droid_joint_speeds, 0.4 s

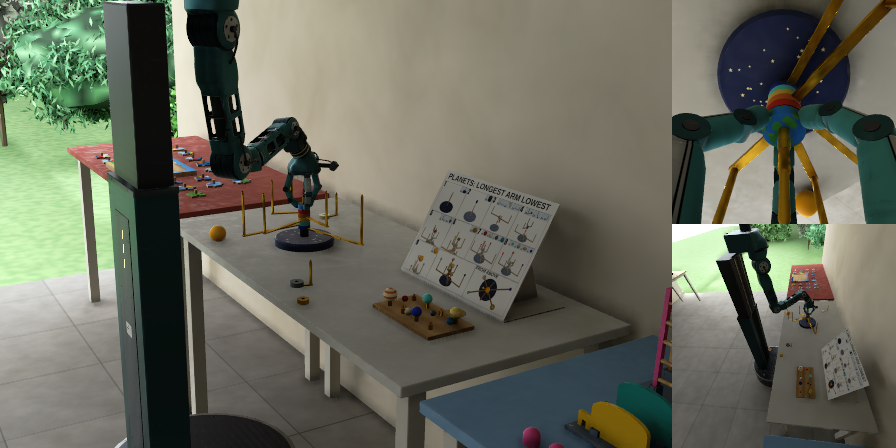R joints -31 3 104 -10 -69 -165, 417 182 122, 0 0 -100, -96 -28 0, 28, tips 0 -22 151, 19 11 151, -20 11 151. Torso joints 772. Base. Camera -702 -1993 769, 47 84 -28, 87 -49 0

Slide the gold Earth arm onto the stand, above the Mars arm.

[0.00, 0.01, -0.01, 0.00, 0.01, 0.00, 0.91, 0.000, 0.000, 0.000, 0.000, 0.000, 0.000, 0.000, 0.000, 0.000, 0.000, 0.000, 0.000, 0.000]
